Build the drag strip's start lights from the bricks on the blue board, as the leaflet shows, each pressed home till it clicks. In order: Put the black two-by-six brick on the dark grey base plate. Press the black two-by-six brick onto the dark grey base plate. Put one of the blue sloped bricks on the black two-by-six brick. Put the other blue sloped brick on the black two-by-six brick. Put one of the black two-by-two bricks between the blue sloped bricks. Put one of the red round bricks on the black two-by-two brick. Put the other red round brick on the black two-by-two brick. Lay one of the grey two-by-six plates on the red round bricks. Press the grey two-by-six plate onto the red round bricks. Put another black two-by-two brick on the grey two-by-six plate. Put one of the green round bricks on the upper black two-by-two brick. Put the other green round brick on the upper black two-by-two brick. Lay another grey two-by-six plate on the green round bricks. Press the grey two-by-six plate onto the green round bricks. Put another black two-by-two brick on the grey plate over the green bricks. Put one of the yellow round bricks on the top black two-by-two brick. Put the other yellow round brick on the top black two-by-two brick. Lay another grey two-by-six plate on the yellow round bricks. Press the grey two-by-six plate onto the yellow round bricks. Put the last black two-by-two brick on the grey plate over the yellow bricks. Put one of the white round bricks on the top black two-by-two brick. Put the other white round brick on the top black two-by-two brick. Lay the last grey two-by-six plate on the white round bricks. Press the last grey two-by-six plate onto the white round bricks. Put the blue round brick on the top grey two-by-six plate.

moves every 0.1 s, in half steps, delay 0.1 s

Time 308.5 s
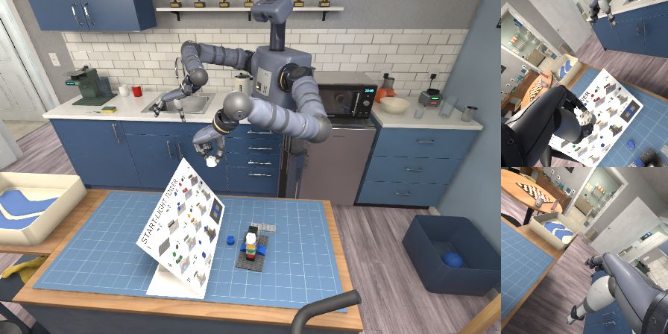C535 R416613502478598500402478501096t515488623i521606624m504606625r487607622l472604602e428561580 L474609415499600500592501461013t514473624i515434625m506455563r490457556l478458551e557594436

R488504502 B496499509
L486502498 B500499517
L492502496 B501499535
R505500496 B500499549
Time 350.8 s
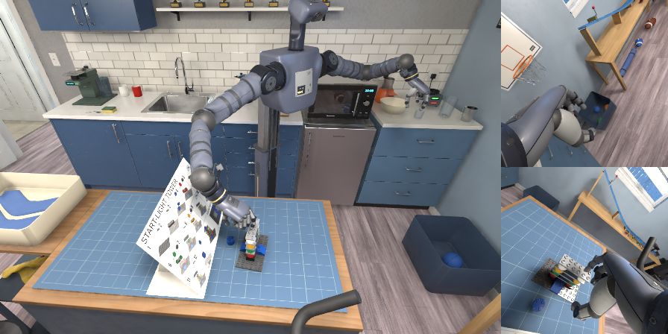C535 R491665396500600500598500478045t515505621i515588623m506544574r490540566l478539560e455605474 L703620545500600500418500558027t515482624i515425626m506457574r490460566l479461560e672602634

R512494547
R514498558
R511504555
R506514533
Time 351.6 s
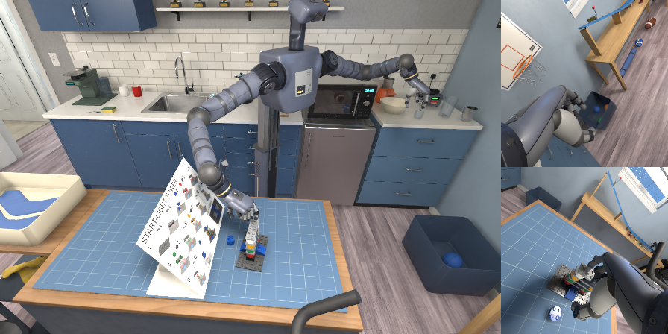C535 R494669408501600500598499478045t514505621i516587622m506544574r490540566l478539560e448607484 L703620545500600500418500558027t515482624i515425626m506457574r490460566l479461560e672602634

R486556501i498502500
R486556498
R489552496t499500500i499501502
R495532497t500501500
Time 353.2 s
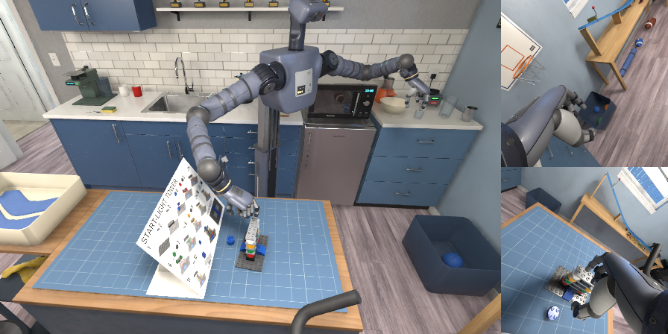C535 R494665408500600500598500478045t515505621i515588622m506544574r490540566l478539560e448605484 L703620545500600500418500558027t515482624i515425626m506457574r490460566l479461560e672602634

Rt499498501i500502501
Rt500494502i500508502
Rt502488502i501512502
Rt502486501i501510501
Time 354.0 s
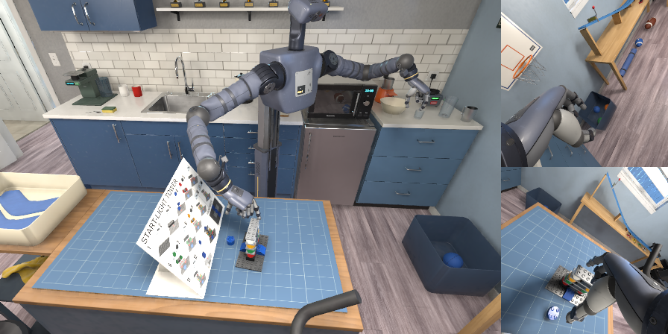C535 R494665408500600500598500478071t516488623i515605624m506544574r490540566l478539560e448605484 L703620545500600500418500558027t515482624i515425626m506457574r490460566l479461560e672602634

hold
hold
hold
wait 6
R500482500t500505501i500489502e496488498
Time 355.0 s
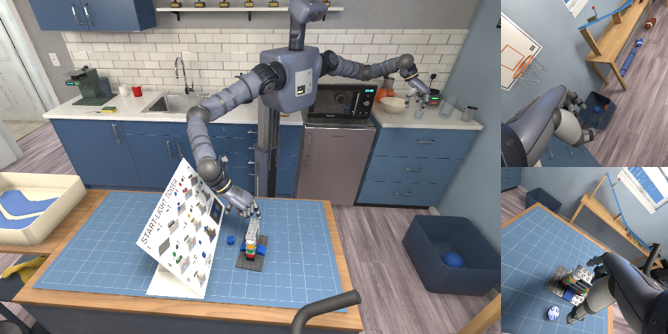C535 R494665408500600500598500478072t515488623i515606624m506544574r490540566l478539560e448605484 L703620545500600500418500558027t515482624i515425626m506457574r490460566l479461560e672602634

R500466500500502500500t500512502i500482502
R498460501500510500500t500515501i500484501
R493468503500524500500t500513500i500488500
R484500503500544500500t500510500i500488500
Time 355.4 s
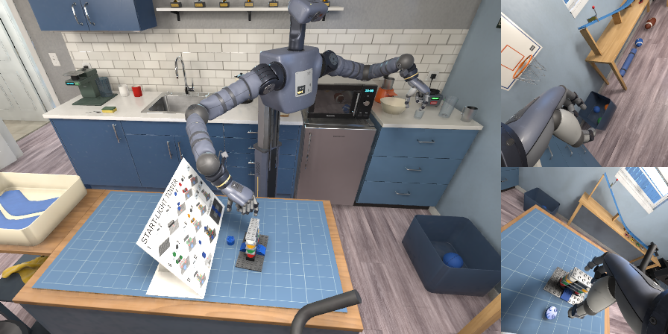C535 R494659408500600500597500475053t515499625i515589625m506544574r490540566l478539560e447604485 L703620545500600500418500558027t515482624i515425626m506457574r490460566l479461560e672602634

R478536502500564500500t500512500i500495500
R474558503500576500500t500506500i500495500e481522556
R473566504500580500500
R473570504500582500500t500503500i500497500
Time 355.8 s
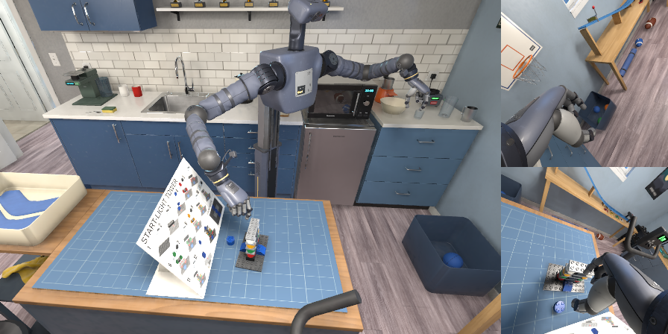C535 R490664408500600500577500437035t515512625i515580625m506544574r490540566l478539560e443609495 L703620545500600500418500558027t515482624i515425626m506457574r490460566l479461560e672602634

R474572503498584501500
R476570502498582501500t500503500e515558531
R477566503500578500500i500497500
R481554502500564500500t501507499i501491499m500500498r500500498l501501498
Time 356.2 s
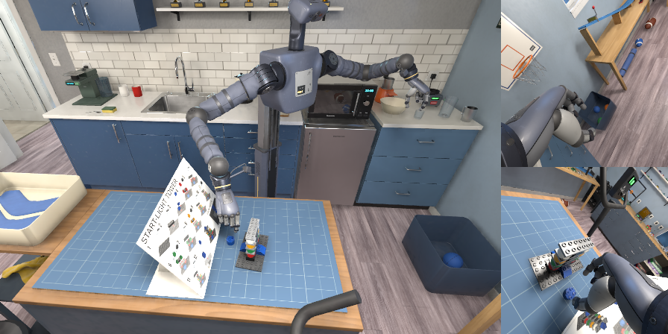C535 R484679409500600500527500404031t515514625i515578625m506544574r490540566l478539560e443616503 L703620545500600500418500558027t515482624i515425626m506457574r490460566l479461560e672602634

R487538500498546501500t500501500i500501500m500500501r500500501l501500500
R493520501498524501500m500500501r500500501
Rm500500501l500500501
hold
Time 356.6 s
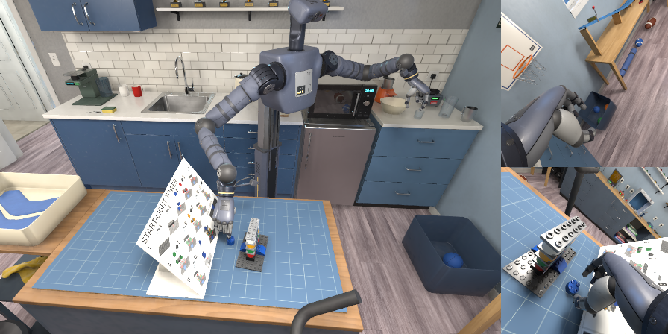C535 R481688410500600500492500400028t515517624i515576625m506544574r490540566l479539560e449628507 L703620545500600500418500558027t515482624i515425626m506457574r490460566l479461560e672602634

hold
hold
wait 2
R499522498
R499544496t500504500i500496500
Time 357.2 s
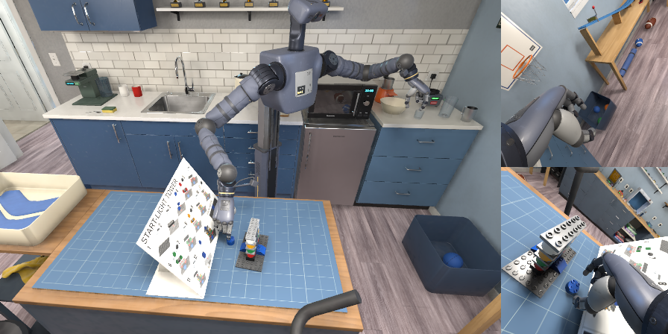C535 R481688409500600500492500400030t515516625i515578625m506544574r490540566l479539560e449628507 L703620545500600500418500558027t515482624i515425626m506457574r490460566l479461560e672602634

R500548497t500509499i500493499m500500499r500500499l500500499
R499540498500498500500t500504500i500497500m500500501r499500500l501500500
R500524500t500504500i500496500m500500501r500500501l501500500
Rt500503500i500496500r500500501
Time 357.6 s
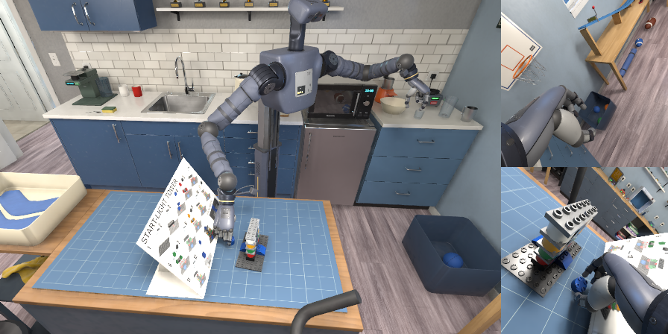C535 R480698409500600500493500400022t515522624i515573625m506543574r490540566l479539559e452631506 L703620545500600500418500558027t515482624i515425626m506457574r490460566l479461560e672602634

hold
Rt500504500i500496500
Rt500504500i500496500
Rt500501500i500499500
Rt501514496i502485496m500500498r500500498l500500499
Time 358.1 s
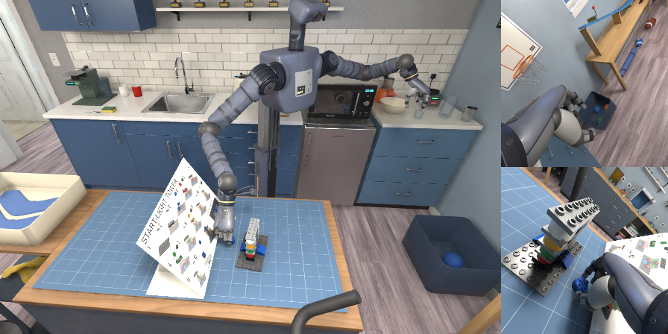C535 R481698409500600500493500400016t515525624i515569625m506543575r490540566l479539560e453632506 L703620545500600500418500558027t515482624i515425626m506457574r490460566l479461560e672602634

Rt503528490i504472490m500500497r500500497l500500497
Rt504537484i506464484m500500497
Rt504535485m500500497r500500497l501500497
Rt504536484i506464483m500500497r500500497l501501497
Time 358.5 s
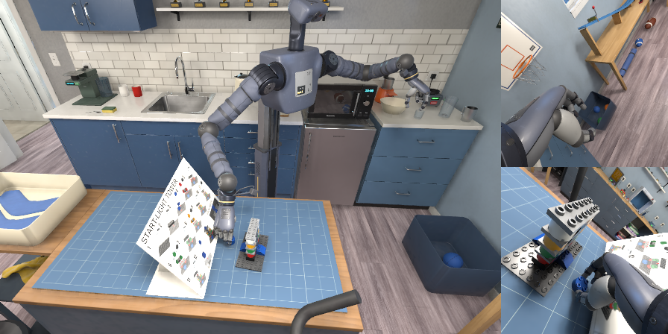C535 R481698409500600500493500400013t515528624i516568625m506544572r490540564l479539557e453632506 L703620545500600500418500558027t515482624i515425626m506457574r490460566l479461560e672602634

Rm500500497
Rm500500497r500500497l500500498
Rm500500497l500500498
R500498500m500500497r500501497l500500498
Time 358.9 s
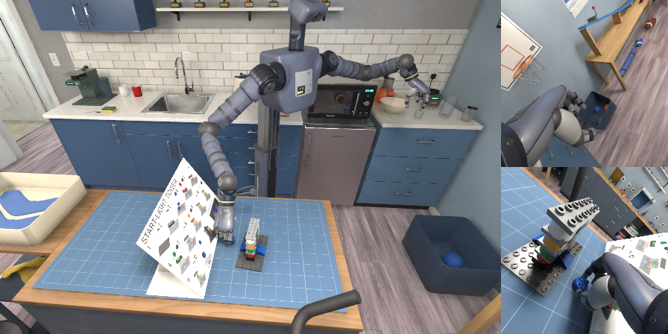C535 R481698409500600500493500400012t516528624i515568625m506544568r490540561l479540554e453632506 L703620545500600500418500558027t515482624i515425626m506457574r490460566l479461560e672602634

R500486500
R500470500m500500497r500501498l500501498
R500446500
R503424497
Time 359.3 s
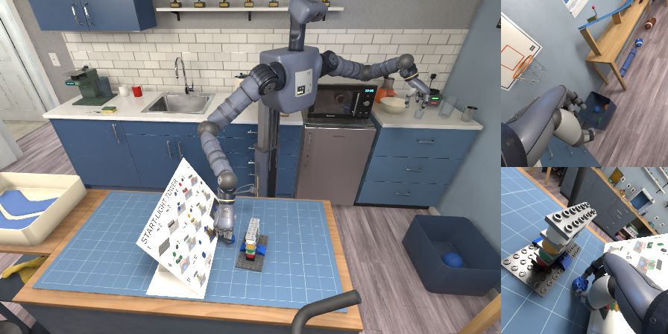C535 R481695409500600500493500400012t516528624i515568625m506544565r490541558l479540552e452631507 L703620545500600500418500558027t515482624i515425626m506457574r490460566l479461560e672602634

R511408494500502500500t503535484m500501499r499501499l500501499
R520402489501504502500e487466474
R535412482503506500500e496470460
R548426474502508499500i507463483r500502499e507478448
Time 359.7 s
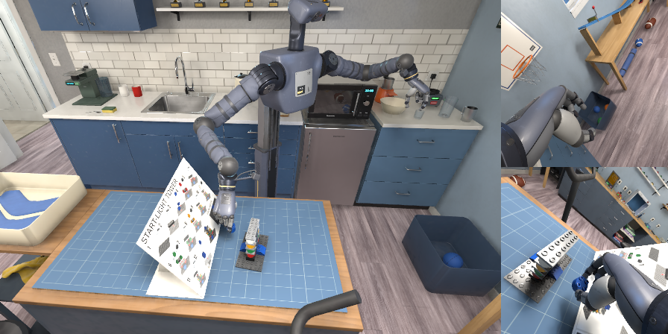C535 R483676408499600500491500400013t515528624i515568625m506544563r490542556l478542551e448624504 L703620545500600500418500558027t515482624i515425626m506457574r490460566l479461560e672602634

R560428469500510500500e514478435
R565422466500512500500
R557434469500510500500
R544458478500508500500
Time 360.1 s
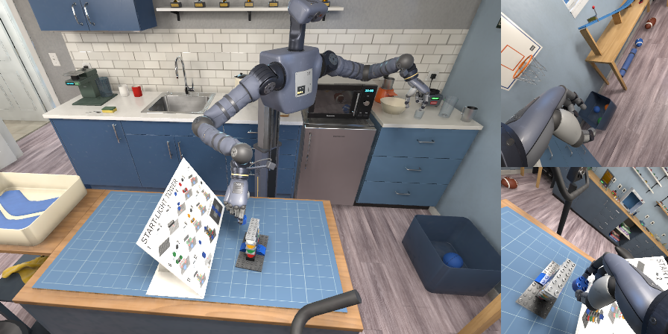C535 R495660401500600500484500401013t515528624i515568625m506545563r490543556l478542551e451619491 L703620545500600500418500558027t515482624i515425626m506457574r490460566l479461560e672602634

R527496486500506500500
R515524493
R506524498
R500510500
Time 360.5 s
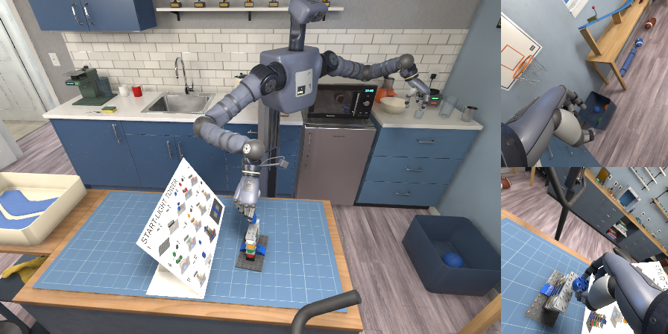C535 R502657398499600500480500402013t515528624i515568625m506545563r490543556l478542551e454616483 L703620545500600500418500558027t515482624i515425626m506457574r490460566l479461560e672602634

hold
hold
hold
hold
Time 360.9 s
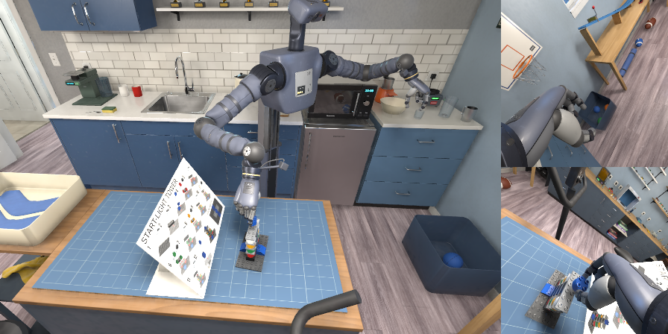C535 R502658398500600500480500402013t515528624i515568625m506545563r490543556l478542551e454617483 L703620545500600500418500558027t515482624i515425626m506457574r490460566l479461560e672602634

hold
R503512503
R503524507502498499500
R502528506
R500526503500498500500
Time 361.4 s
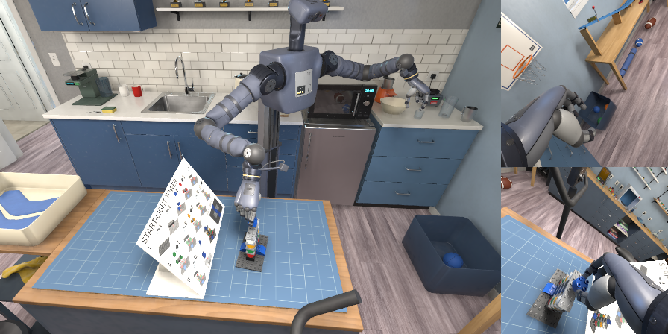C535 R502661399500600501480501402013t515528624i515568625m506545563r490543556l478542551e454618484 L703620545500600500418500558027t515482624i515425626m506457574r490460566l479461560e672602634

R500522500
R500516500
hold
hold
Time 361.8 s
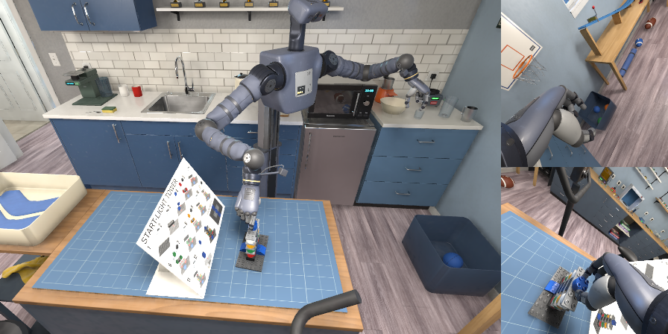C535 R502665399500600501481501402013t515528624i515568625m506545563r490543556l478542551e455620485 L703620545500600500418500558027t515482624i515425626m506457574r490460566l479461560e672602634

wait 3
R500508500
R500516500
R499524498
R499530496
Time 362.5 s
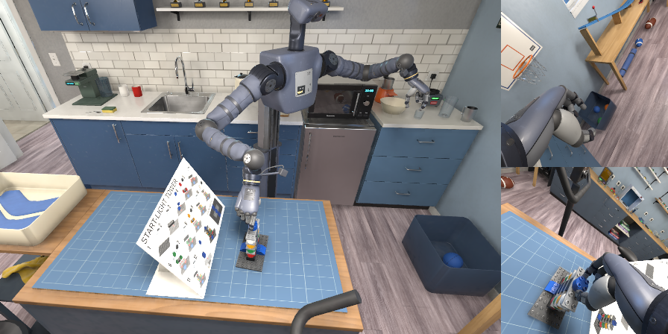C535 R503666399500600500481500402013t515528624i515568625m506545563r490543556l478542551e455620485 L703620546500600500418500558027t515482624i515425626m506457574r490460566l479461560e672602634

R499526496e503502500
R499524498
R499514498
R500506500t503528490i505472490
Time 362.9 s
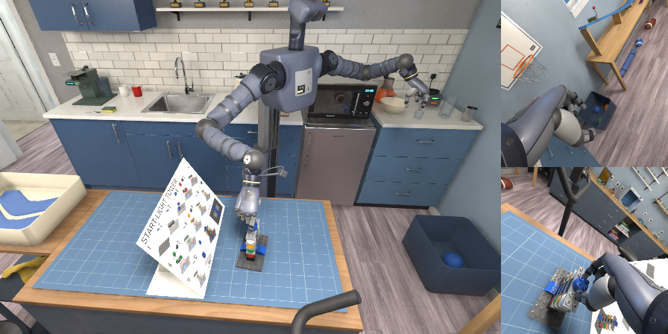C535 R502667399500600499481499402013t515528623i515567625m506545563r490543556l478542551e455620485 L703620546500600500418500558027t515482624i515425626m506457574r490460566l479461560e672602634

R500504500t501510498i502490498
Rt500499500i500501500
Rt500498500i499502500
Rt500497500i500503500
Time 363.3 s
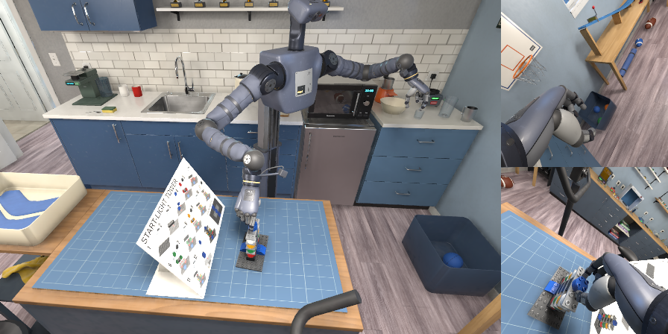C535 R502666399500600500481500402015t515526624i515568625m506545563r490543556l478542551e455620485 L703620545500600500418500558027t515482624i515425626m506457574r490460566l479461560e672602634

Rt500496500i500503500
Rt500493500i500507500m500499505r500498504l500499504
Ri500505500m500500506l500499503
Ri500504500m500500506r500498507l501498506
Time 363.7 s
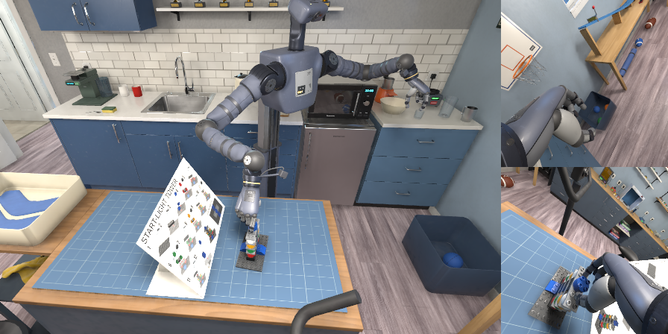C535 R503667399500600501481501402022t515522624i515573625m506544564r490543556l478541551e455620485 L703620545500600500418500558027t515482624i515425626m506457574r490460566l479461560e672602634

Ri500499500m500500506r500499504l500500503
Rm500499505r500500504l500500503
Rr500500502l500500502
Rm500500502r500500502
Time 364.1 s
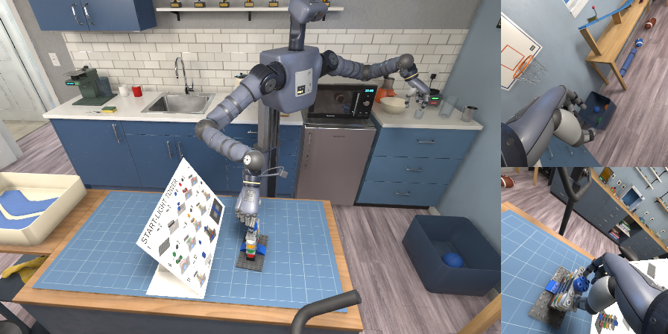C535 R503667399500600501481501402026t515518624i515575625m506544572r490541563l478540556e455620485 L703620545500600500418500558027t515482624i515425626m506457574r490460566l479461560e672602634

Rr500500502
Rl501500501
R500496500t500496501i500505500r500499501
R500482500t500487501i500513500
R500464500t500480500i500521500l500499501
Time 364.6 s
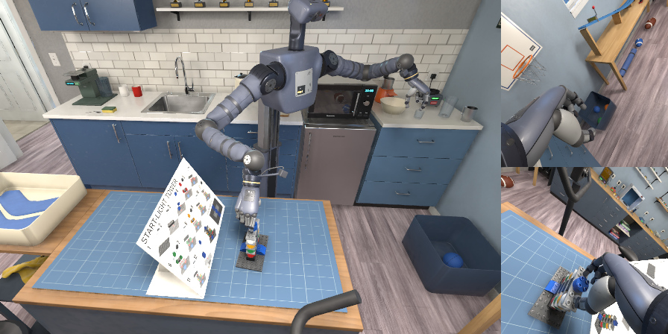C535 R502666399500600501481501402030t515516624i515578625m506544574r490540566l479540559e455620485 L703620545500600500418500558027t515482624i515425626m506457574r490460566l479461560e672602634

R501444504497500500500t500475499i500523499
R500428510493500501500t501481498i501518498
R502414524483500501500
R504404540473500501500
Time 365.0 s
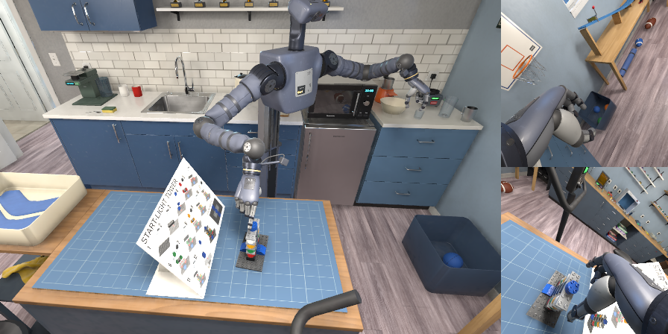C535 R503653400500600496481496402069t515489623i515604624m506544574r490540566l478539560e453617485 L703620545500600500418500558027t515482624i515425626m506457574r490460566l479461560e672602634

R503402549467502504500t500499500i500501500
R503404549467502504500e485510535
R503424539473500504500
R501448527481500502500
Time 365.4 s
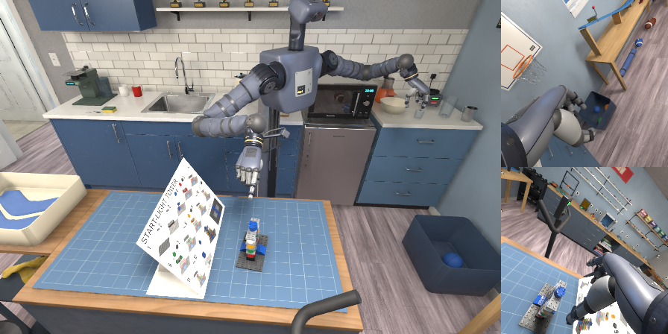C535 R503632409498596472481473406072t515487623i515606624m506544574r490540566l478539560e450619493 L703620545500600500418500558027t515482624i515425626m506457574r490460566l479461560e672602634

R500472513490500500500
hold
hold
hold
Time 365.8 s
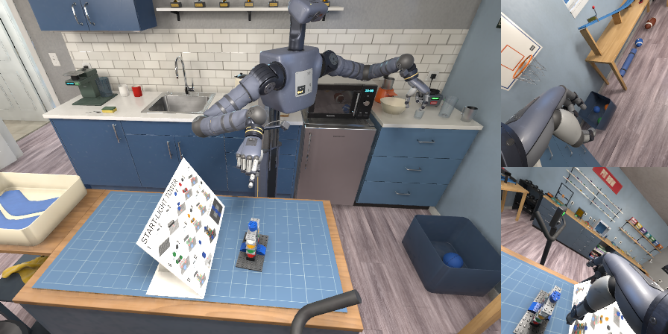C535 R503627411497594466481466408072t515488623i515605624m506544574r490540566l478539560e449621495 L703620545500600500418500558027t515482624i515425626m506457574r490460566l479461560e672602634

hold
R501500502
hold
hold
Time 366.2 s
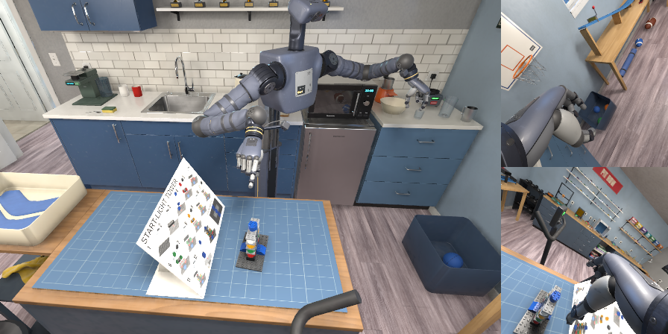C535 R504627411497594466481466408072t515488623i515605624m506544574r490540566l478539560e449620495 L703620545500600500418500558027t515482624i515425626m506457574r490460566l479461560e672602634

hold
hold
hold
hold
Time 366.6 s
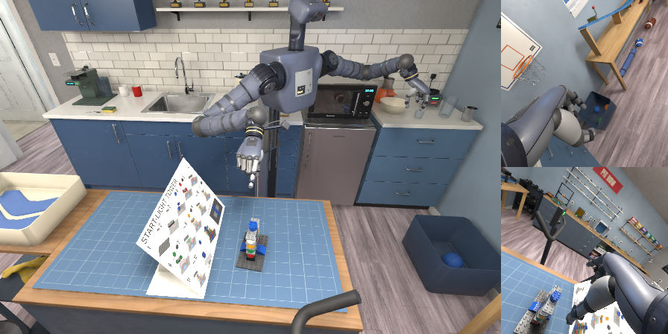C535 R504627411497594466481467408072t515488623i515605624m506544574r490540566l478539560e449620495 L703620545500600500418500558027t515482624i515425626m506457574r490460566l479461560e672602634

done
